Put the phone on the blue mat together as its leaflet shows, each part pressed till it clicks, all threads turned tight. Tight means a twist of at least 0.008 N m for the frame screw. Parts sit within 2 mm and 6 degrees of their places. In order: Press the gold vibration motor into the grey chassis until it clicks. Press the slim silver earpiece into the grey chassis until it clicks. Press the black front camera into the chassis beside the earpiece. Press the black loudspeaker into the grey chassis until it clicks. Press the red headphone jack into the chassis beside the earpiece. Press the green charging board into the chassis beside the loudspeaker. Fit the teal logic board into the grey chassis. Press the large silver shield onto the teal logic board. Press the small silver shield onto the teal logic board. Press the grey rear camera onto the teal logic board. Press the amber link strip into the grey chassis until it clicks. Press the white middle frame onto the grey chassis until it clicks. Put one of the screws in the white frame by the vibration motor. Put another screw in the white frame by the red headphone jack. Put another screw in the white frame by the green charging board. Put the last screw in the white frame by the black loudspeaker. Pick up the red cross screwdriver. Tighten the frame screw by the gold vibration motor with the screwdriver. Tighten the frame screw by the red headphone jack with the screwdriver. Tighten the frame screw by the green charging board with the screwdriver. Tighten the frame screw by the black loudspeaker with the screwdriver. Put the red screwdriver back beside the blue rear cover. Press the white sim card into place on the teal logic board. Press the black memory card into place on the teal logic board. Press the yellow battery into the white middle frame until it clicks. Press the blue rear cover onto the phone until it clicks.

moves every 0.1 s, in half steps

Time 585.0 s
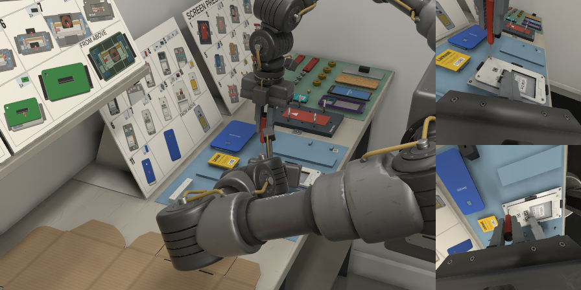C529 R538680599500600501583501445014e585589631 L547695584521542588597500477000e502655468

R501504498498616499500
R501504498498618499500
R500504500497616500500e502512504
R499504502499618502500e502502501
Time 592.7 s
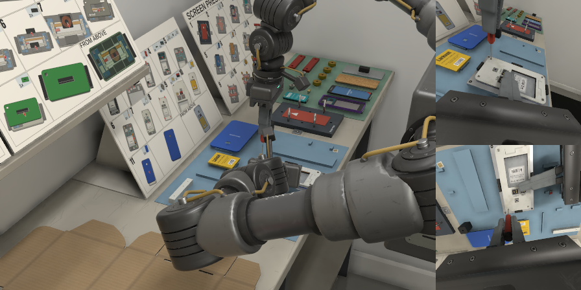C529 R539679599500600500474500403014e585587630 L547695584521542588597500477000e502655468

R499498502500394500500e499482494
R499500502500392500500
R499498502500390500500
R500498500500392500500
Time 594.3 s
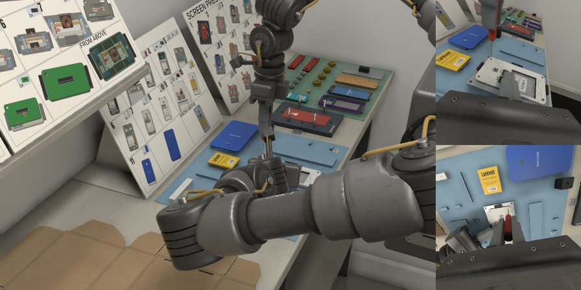C529 R538678599500600500527500596014e585580628 L547695584521542588597500477000e502655468

R500498500500392500500e500500500
R500498500500390500500
R499500502500390500500
R499498502500390500500
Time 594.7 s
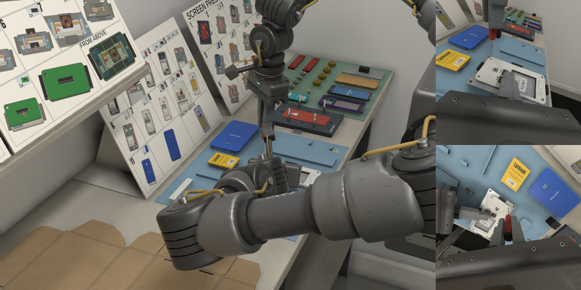C529 R538678599500600500451500587014e585579627 L547695584521542588597500477000e502655468

R499498502500392500500
R500498500500398500500
R500500500500434500500
R499502502500472500500
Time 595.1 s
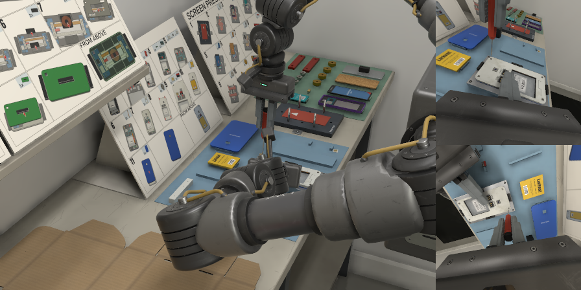C529 R539677598500600500411500546014e585578626 L547695584521542588597500477000e502655468

hold
hold
hold
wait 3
R500508500500490500500
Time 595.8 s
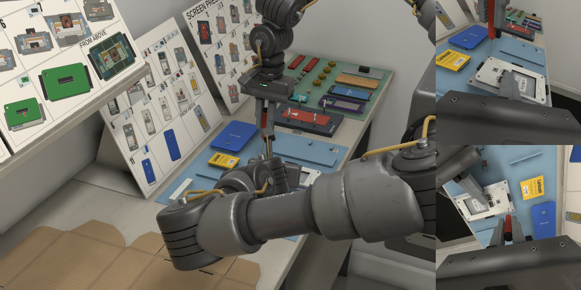C529 R538677599500600500410500544014e585578626 L547695584521542588597500477000e502655468

R500516500500482500500
R499516502498486499500
R499510502
hold
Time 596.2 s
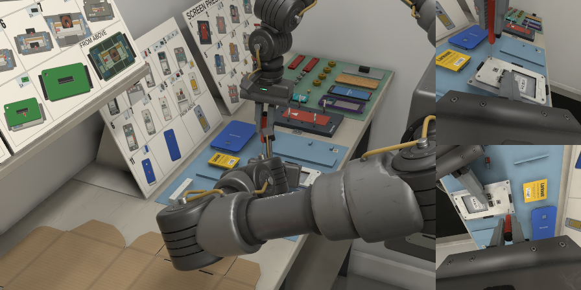C529 R538680599501600500407501537014e584579626 L547695584521542588597500477000e502655468

R500504500500506500500
R499504502500544500500
R499504502500584500500
R499504502500608500500
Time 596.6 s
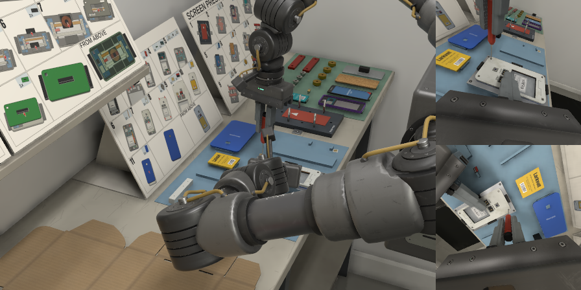C529 R538680598500600500428500569014e584581627 L547695584521542588597500477000e502655468

R499504502500614500500
R499504502500614500500
R499504502500614500500e502510504
R500504500500612500500
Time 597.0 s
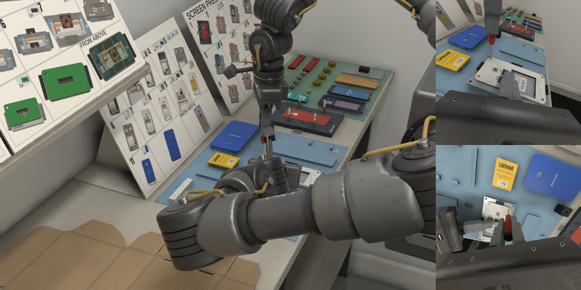C529 R538680599500600500500500600014e585584629 L547695584521542588597500477000e502655468

R500504500500612500500
R500504500500614500500
R500504503498612499500
R500504503498612499500e500510503
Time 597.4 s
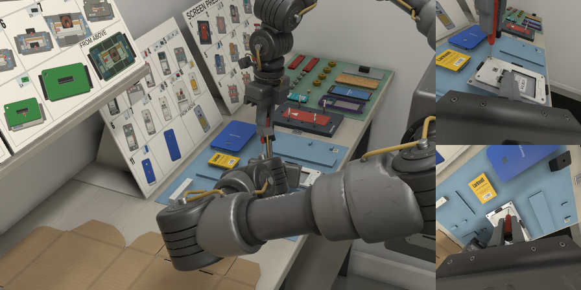C529 R538680599500600500572501570014e585587630 L547695584521542588597500477000e502655468

R500504500500614500500
R500504500501614498500
R500504500498612499500
R499504502498614499500e498496499
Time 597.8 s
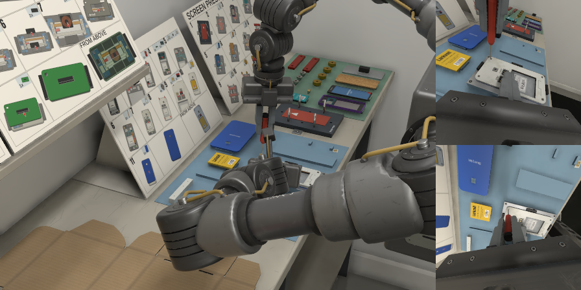C529 R538680599500600500600500497014e585589631 L547695584521542588597500477000e502655468

R500504500498612499500e498488496
R500504500500612500500
R500504500500614500500
R500504500498614499500e502508504
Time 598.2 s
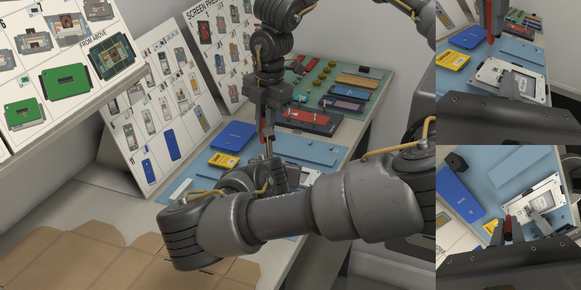C529 R538680598499600501567501426014e585589631 L547695584521542588597500477000e502655468

R500504503498612499500e498490496
R500504500498612499500
R500504500500612500500e498500499
R500504500500614500500
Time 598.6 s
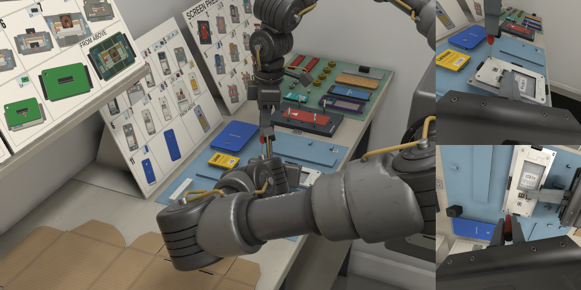C529 R538680598500600501494501400014e585588630 L547695584521542588597500477000e502655468

R500502503498606499500
R500500503498568499500
R500496500500520500500
R500496500500462500500
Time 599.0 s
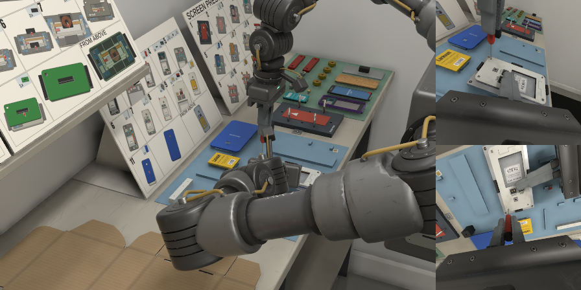C529 R538680599500600500459500409014e585590631 L547695584521542588597500477000e502655468

R500496500500416500500e499484494
R499498502500394500500
R497498500500390500500
R499500502500392500500
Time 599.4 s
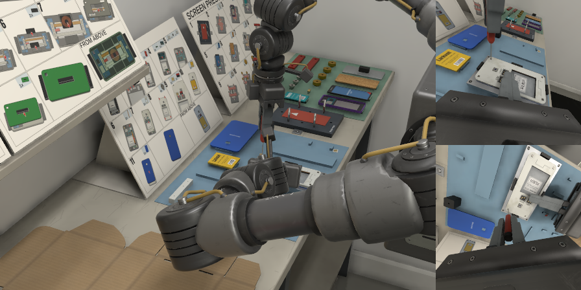C529 R538679599500600500531500405014e585587630 L547695584521542588597500477000e502656468

R499498502500390500500e498482493
R499498502500390500500
R500498500500390500500
R500500500500392500500
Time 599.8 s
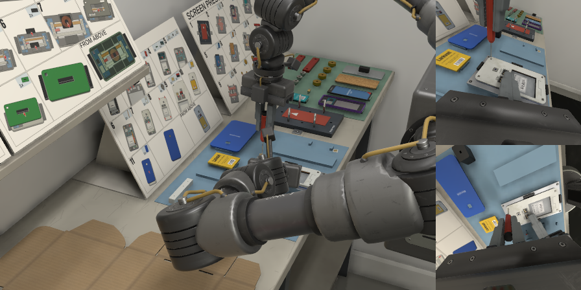C529 R538679598500600500589500455014e585585629 L547695584521542588597500477000e502655468

R499498502500390500500
R499498502500390500500
R499498502500390500500
R500500500500390500500
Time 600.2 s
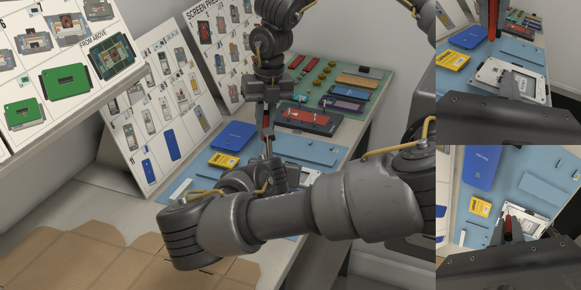C529 R538678599500600500595500531014e585583628 L547695584521542588597500477000e502655468

R500500500499392502500
R499498502499390502500e501482493
R499498502500390500500
R499498502500390500500
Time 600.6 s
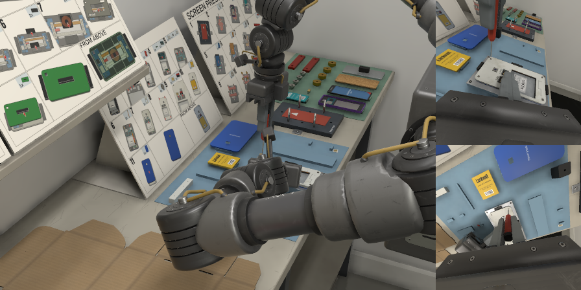C529 R538678599500600500545500589014e585580627 L547695584521542588597500477000e502655468

R500498500500390500500e502500501
R499498502500390500500
R499500502500392500500
R499498502500392500500
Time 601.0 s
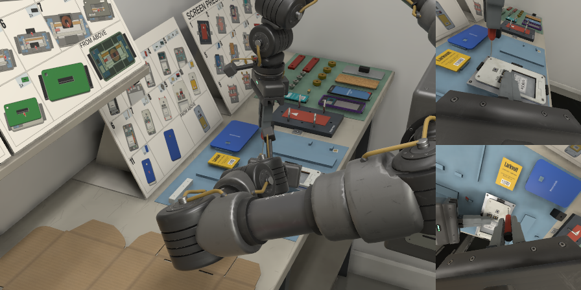C529 R538678599500600500469500595014e585579627 L547695584521542588597500477000e502655468

R500498500500390500500
R500500500500390500500e502500501
R499500502500398500500
R500500503500434500500
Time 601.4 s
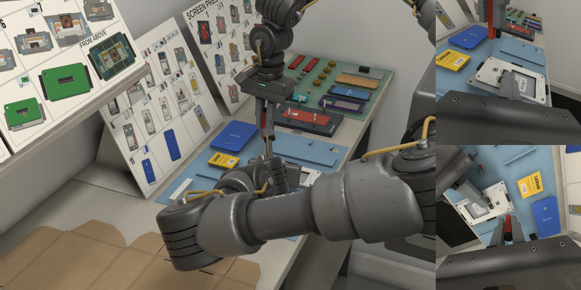C529 R538677599500600500413500550014e585579627 L547695584521542588597500477000e502656468

hold
R500502500
hold
hold
